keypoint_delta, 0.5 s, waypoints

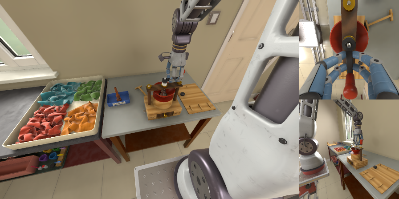R 127 330 463, 0 100 0, -23 0 97, 10, tips 19 -12 146, 18 14 146, -18 14 146, -18 -12 146. Camera 583, 0 73 68, 100 0 0

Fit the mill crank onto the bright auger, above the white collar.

R500506500498501510502501490t500514493i500477489m500477489r500524488
